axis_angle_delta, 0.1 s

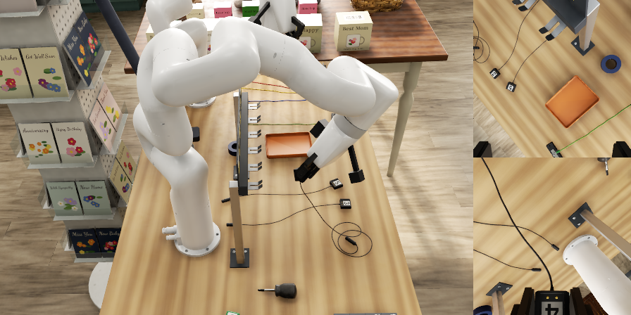R 353 -328 226, -55 0 -84, -61 -68 40, 29. L 321 4 370, -2 -30 -95, -67 71 -21, 89. Camera 190 -1135 1017, 0 74 -67, 100 -5 -6

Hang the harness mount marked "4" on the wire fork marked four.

right position: -0.9 2.1 1.7; rotation: 0.68 0.37 0.64 10.2; gripper: 0.0
left position: 0.0 0.0 0.0; rotation: -0.09 -0.33 -0.94 0.1
